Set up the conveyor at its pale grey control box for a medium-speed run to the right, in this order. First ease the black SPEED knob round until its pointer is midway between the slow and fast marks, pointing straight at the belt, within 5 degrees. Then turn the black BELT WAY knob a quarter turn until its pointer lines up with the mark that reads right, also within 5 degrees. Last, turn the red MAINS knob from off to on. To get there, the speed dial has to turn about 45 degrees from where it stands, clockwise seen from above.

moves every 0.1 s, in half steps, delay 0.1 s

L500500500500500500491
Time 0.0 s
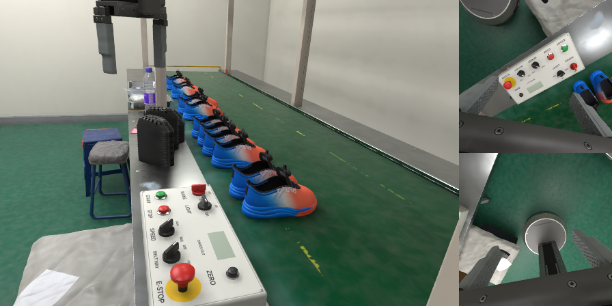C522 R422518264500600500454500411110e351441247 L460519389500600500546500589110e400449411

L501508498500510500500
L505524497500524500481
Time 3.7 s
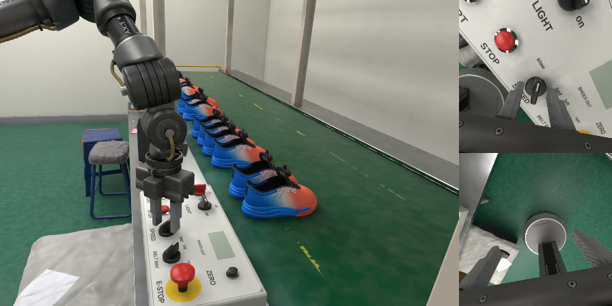C522 R422518264500600500454500411110e351441247 L471598386500600500589500454036e435485414

L500500500500500500464
hold
hold
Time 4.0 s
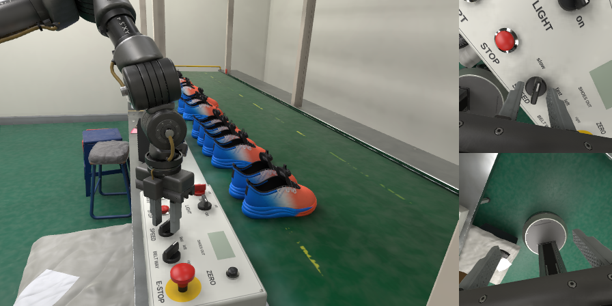C522 R422518264500600500454500411110e351441247 L471598386500600500589500454036e435485414

hold
hold
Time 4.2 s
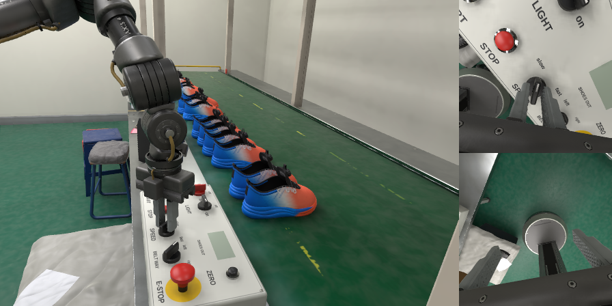C522 R422518264500600500454500411110e351441247 L471598386500600500589500454012e435485414

hold
L498500499500502500500
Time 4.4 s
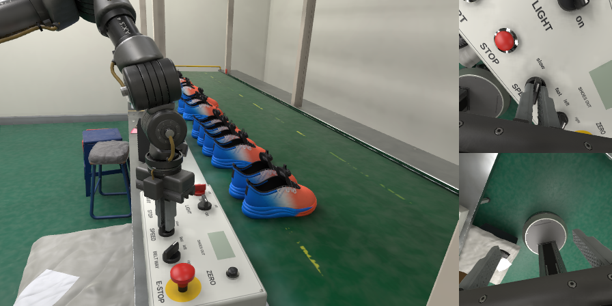C522 R422518264500600500454500411110e351441247 L471598386500600500589500454009e435485415

L498500499500516500500
L498500499500532500500
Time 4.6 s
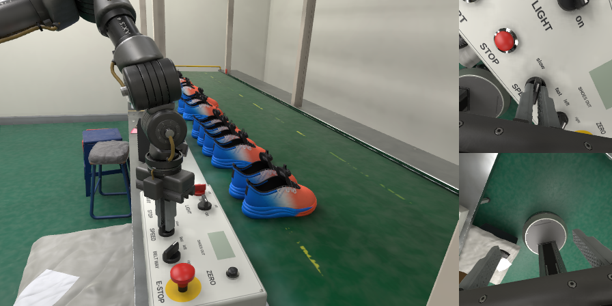C522 R422518264500600500454500411110e351441247 L471598386500600500588500453009e435485415

L498500499500552500500
L498500499500566500500
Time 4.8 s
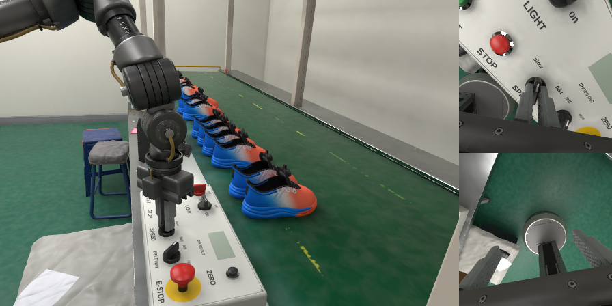C522 R422518264500600500454500411110e351441247 L471598386500600500581500442009e435485414

L498500499500574500500
L498500499500574500500e502484484
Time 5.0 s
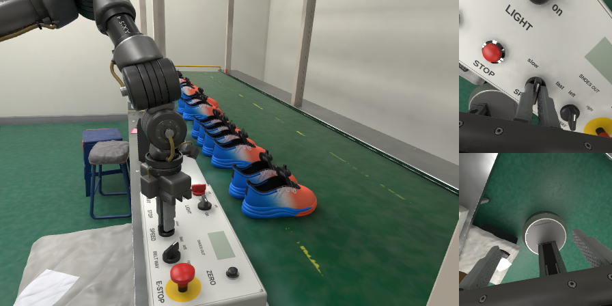C522 R422518264500600500454500411110e351441247 L471598386500600500561500421009e436484413

L498500499500562500500
L498500499500548500500
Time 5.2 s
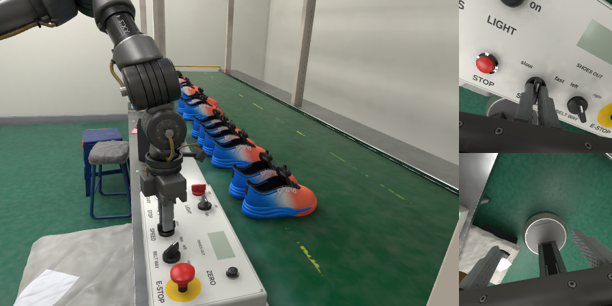C522 R422518264500600500454500411110e351441247 L471598386500600500542500409009e436482411

L498500499500528500500
hold
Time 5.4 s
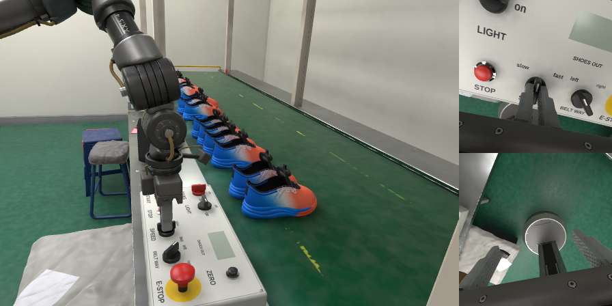C522 R422518264500600500454500411110e351441247 L471598386500600500531500405009e436482411

hold
hold
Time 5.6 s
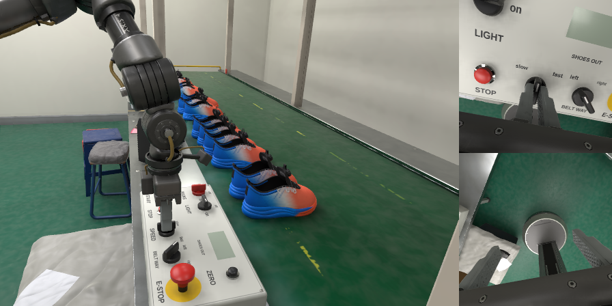C522 R422518264500600500454500411110e351441247 L471598386500600500530500405009e436482411

L498500499500500500527
hold
hold
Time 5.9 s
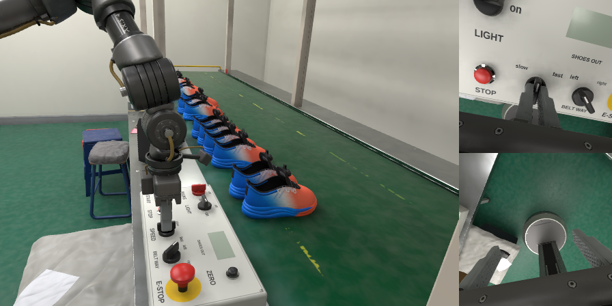C522 R422518264500600500454500411110e351441247 L471598386500600500530500405012e436482410

hold
hold
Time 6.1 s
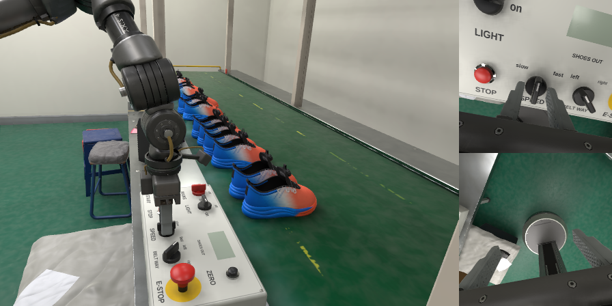C522 R422518264500600500454500411110e351441247 L471598386500600500530500405036e436482411

hold
L501490498500492500500
L501478496500480500500
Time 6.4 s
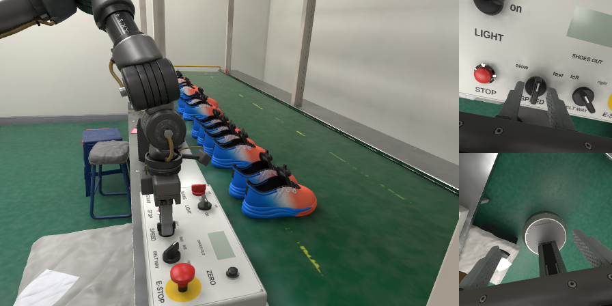C522 R422518264500600500454500411110e351441247 L471598386500600500530500405036e436482411

L506464487500468500500
L509456473500462500500
